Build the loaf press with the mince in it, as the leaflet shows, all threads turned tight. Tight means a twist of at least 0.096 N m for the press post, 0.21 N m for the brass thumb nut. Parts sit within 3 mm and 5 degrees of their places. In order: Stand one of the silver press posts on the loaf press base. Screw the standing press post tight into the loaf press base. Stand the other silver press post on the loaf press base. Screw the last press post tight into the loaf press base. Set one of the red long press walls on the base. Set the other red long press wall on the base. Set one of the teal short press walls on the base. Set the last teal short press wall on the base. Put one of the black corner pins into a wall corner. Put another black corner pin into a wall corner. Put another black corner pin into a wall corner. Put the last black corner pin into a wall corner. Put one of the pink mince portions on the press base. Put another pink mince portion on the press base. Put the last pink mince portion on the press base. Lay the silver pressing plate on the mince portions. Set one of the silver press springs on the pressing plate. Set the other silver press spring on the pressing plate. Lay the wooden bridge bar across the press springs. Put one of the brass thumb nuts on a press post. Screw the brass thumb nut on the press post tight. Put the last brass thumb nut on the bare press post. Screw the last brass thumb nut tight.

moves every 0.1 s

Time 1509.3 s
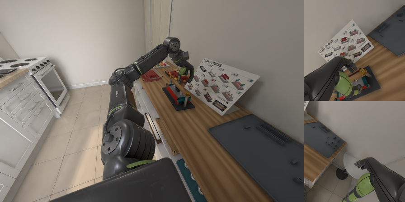C538 R585536184501600500594499533096t515488623i521606624m504606625r488607622l472604602e559533115 L547570391501600499405500468044t515483624i524423625m506423625r490460566l479461559e462558359 E571537

hold
L501499499
hold
hold
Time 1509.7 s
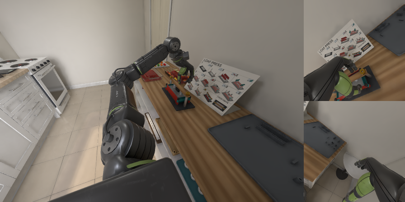C538 R585536184501600500594499533096t515488623i521606624m504606625r488607622l472604602e559533115 L547571391500600500405500468044t515483624i524423625m506423625r490460566l479461559e462557359 E571537

hold
hold
hold
hold
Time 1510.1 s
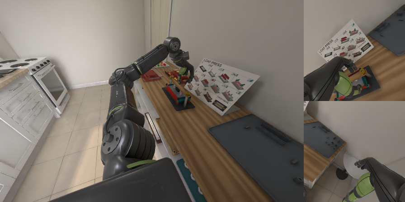C538 R585536184501600500594499533096t515488623i521606624m504606625r488607622l472604602e559533115 L547571391500600500405500468044t515483624i524423625m506423625r490460566l479461559e462557359 E571537

hold
hold
hold
hold
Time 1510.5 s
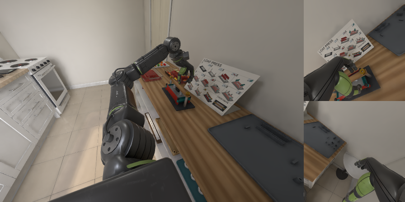C538 R585536184501600500594499533096t515488623i521606624m504606625r488607622l472604602e559533115 L547571391500600500405500468044t515483624i524423625m506423625r490460566l479461559e462557359 E571537

done
